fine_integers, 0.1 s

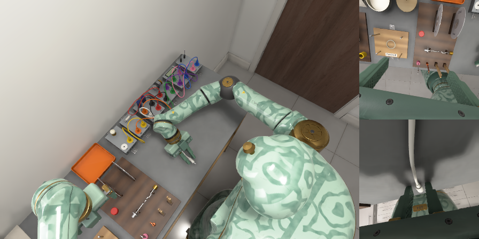R 374 -32 16, -71 -1 -71, 1 -100 0, 24. L 416 329 314, 0 0 -100, 0 -100 0, 110. Base. Camera 215 219 974, 30 -34 -89, -74 -67 0
37434,-3239,1558,28976,67,-11992,2369,41603,32883,31402,31416,28,20,11000,0,0,0

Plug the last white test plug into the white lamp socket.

37388,-3322,1413,28962,62,-12009,0,41605,32872,31389,31418,33,23,11000,3,3,-2
